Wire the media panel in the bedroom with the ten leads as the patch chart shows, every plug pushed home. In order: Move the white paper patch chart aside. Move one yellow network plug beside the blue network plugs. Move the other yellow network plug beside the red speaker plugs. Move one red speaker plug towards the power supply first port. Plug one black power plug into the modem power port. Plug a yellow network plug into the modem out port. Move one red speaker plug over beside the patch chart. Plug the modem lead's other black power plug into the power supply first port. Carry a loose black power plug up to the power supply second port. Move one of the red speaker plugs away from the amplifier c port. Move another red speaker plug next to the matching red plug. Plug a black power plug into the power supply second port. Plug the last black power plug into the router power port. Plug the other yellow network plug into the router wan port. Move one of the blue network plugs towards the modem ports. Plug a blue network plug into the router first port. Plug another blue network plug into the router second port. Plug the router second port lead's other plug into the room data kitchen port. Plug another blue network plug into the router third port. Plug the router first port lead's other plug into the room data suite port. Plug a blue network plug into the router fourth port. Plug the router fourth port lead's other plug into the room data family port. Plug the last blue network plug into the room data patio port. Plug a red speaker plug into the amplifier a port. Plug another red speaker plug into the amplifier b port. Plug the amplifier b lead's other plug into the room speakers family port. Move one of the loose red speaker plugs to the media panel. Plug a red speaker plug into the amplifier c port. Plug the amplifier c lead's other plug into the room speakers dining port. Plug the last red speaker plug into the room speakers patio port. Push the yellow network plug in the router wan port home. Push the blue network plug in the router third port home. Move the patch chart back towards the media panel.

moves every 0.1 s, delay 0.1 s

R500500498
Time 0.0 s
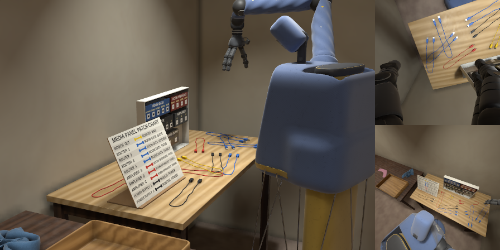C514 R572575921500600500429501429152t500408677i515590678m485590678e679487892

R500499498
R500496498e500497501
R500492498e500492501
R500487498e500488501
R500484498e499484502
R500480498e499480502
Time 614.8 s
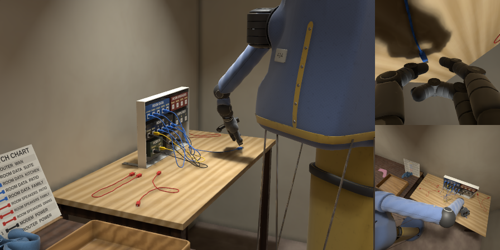C514 R573677886533578554467456584001t500470673i515513678m485475619e602524797

hold
hold
R498500498
Rt500485500
Rt500501497
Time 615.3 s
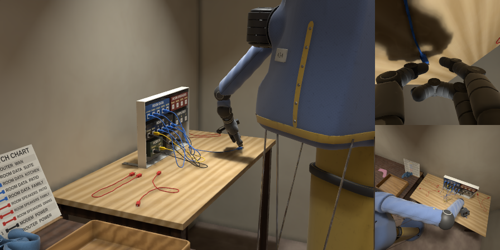C514 R573678886533578554467456583004t500467673i515513678m485475619e603526797

hold
Rt500509498
Rt500504499
hold
hold
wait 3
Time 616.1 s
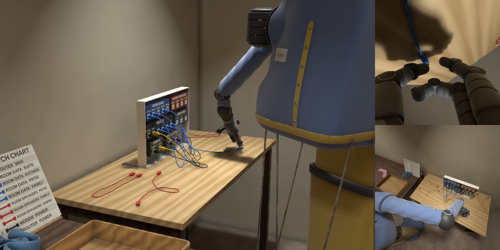C514 R573678886533578554467456583000t500472670i515513678m485475619e603526797

R503504496500502499500
R505510493500504499500
R504513492500504500500
R505512494500503500500e502521497
R503509496e507524495
R502507497e504522496
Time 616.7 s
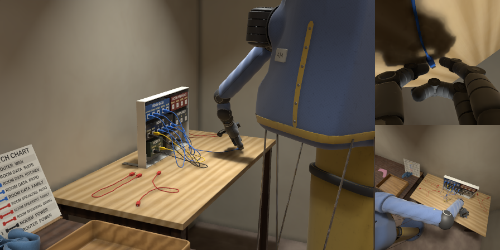C514 R575683884536578552471456585000t500472670i515513678m485475619e604532796

Re500514498
R499501499
R499500499t500501499
Rt500501498
Rt500502496
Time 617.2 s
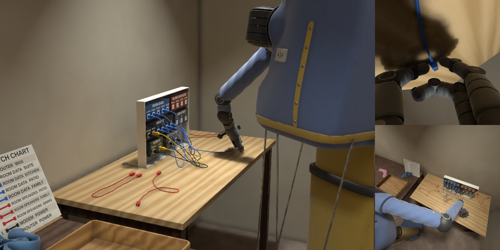C514 R575685883536578552471457585000t500473668i515513678m485475619e607536795

R501500499t500500499
R502500499t500499502
hold
R500500499t500499502
hold
Rt500502497
Rt500501496
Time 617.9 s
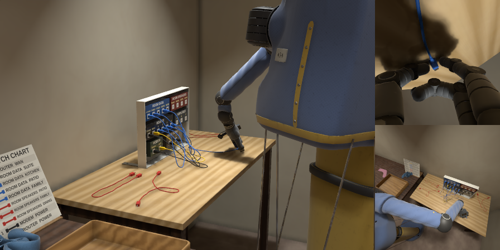C514 R576685883536578552471457585000t500473669i515513678m485475619e607536795

Rt500502496
R500500499t500499501
Rt500498503
Rt500498504
hold
Rt500500501
Rt500501497
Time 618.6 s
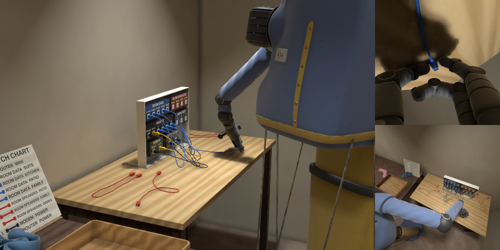C514 R576685883536578552471457585000t500473669i515513678m485475619e607537795

R501501499t500501496
Rt500501496
Rt500499501
R500499499t500498503
Rt500498504
Rt500498503
Rt500499502i500487492
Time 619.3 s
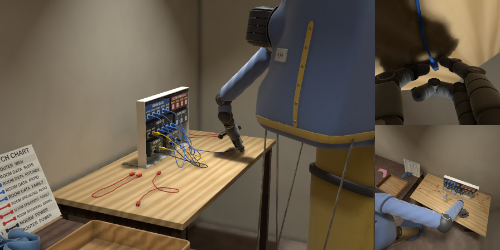C514 R576685884536578552471456585000t500473668i515513678m485475619e607537795

Ri500480489
Rt500500498i500482489
R500501499501500499500t500501496i500482488
Rt500500496i500478485
Rt500503495i500478484
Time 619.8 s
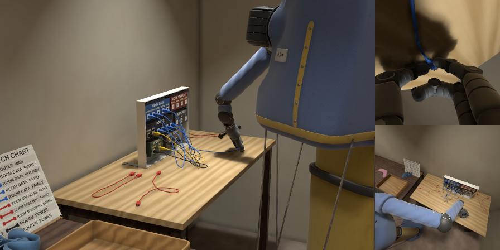C514 R576685884537577552471456585000t500471667i515499670m485475619e607537795

Rt500508495i500479484
Rt500515494i500479484
Rt500517494i500479484
hold
hold
R500487499500498500500
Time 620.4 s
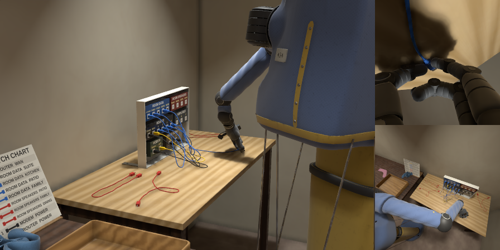C514 R576685884537577552471456585000t500469665i515496668m485475619e607537795

R499473497500496500500
R495458493500491500500e520467498
R489451489500486500500
R481453483500480499500
R472462477500475498500
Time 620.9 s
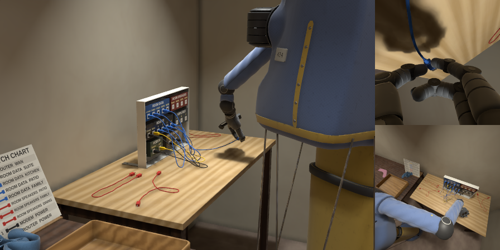C514 R572665880526577558454457578000t500469665i515496668m485475619e616516794

R468469474500473498500
R467472474500472499500
R467473474500472499500
R468472474500472499500
R468472474500472499500
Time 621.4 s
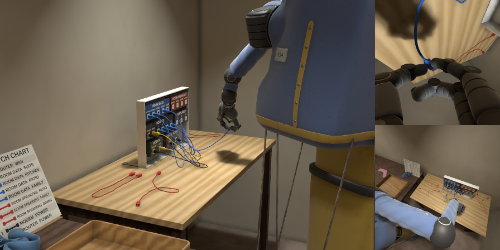C514 R554649868499577564422459547000t500469665i515496668m485475619e619492791

R468472474500472500500
R467472475500471500500
R467472476501471500500
R468472476501472500500
R468472475500472500500
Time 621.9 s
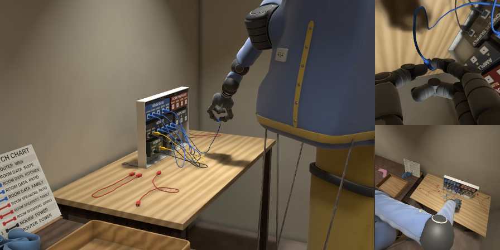C514 R537634855470576557408461504000t500469665i515496668m485475619e620474786

R467472475500471500500
R466472476501471500500
R467472476501472500500
R466472477501472500500
R462472481501473501500
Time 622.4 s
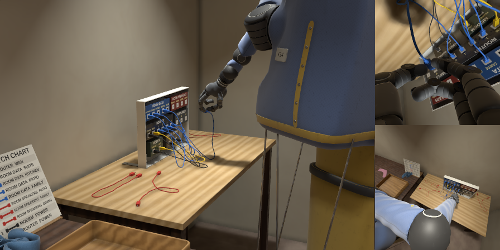C514 R519619843447576537417463459000t500469665i515496668m485475619e617460782

R456474486500475501500
R451479498500482501500
R447487510500489500500
R447500517
R452512519
